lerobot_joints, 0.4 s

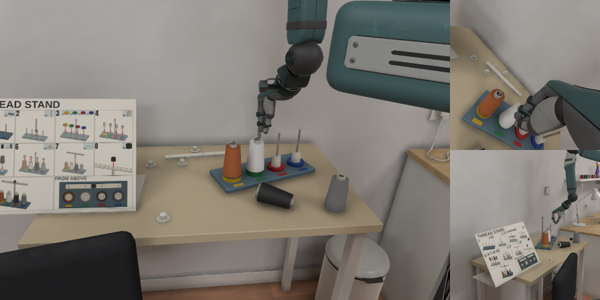R joints 32 60 128 -46 4, 422 -209 985, 3 3 -100, 81 -58 1, 0, tips 15 41 124, 24 51 126, 7 51 125. Torso joints 929. Base. Camera 22 497 1309, 54 -72 -44, -79 -61 3
{"j1.pos": 32.4, "j2.pos": 60.5, "j3.pos": 127.7, "j4.pos": -45.9, "j5.pos": 3.9, "grip.pos": 0, "thumb_x.pos": 15.3, "thumb_y.pos": 41.5, "thumb_z.pos": 124.3, "index_x.pos": 23.8, "index_y.pos": 51.1, "index_z.pos": 125.7, "middle_x.pos": 6.7, "middle_y.pos": 50.7, "middle_z.pos": 125.3, "t1.pos": 929.3, "forward.pos": 0.0, "left.pos": 0.0, "turn_left.pos": 0.0}

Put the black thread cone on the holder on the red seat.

{"j1.pos": 35.5, "j2.pos": 69.6, "j3.pos": 129.1, "j4.pos": -60.0, "j5.pos": 18.0, "grip.pos": 63, "thumb_x.pos": 15.3, "thumb_y.pos": 8.3, "thumb_z.pos": 124.3, "index_x.pos": 24.9, "index_y.pos": 83.6, "index_z.pos": 125.8, "middle_x.pos": 6.1, "middle_y.pos": 85.0, "middle_z.pos": 125.4, "t1.pos": 929.3, "forward.pos": -0.1, "left.pos": 0.0, "turn_left.pos": 0.0}
